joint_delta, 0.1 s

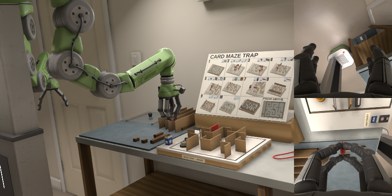R joints 11 -19 65 63 128 138 -62, 466 -268 107, 0 1 -100, -100 2 0, 0, tips 18 -8 144, 18 7 143, -18 7 144, -18 -7 144. L joints 46 -24 70 66 120 147 -139, 341 467 137, 0 0 -100, 83 -55 0, 126, tips 18 74 147, 18 -74 147, -18 -74 147, -18 74 147. Torso joints 784. Base. Camera -624 -1189 462, 71 68 -18, 68 -73 -10

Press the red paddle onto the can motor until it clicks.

R595457532506496498399500t500505498i500493497m500491496r500509496 B500500500
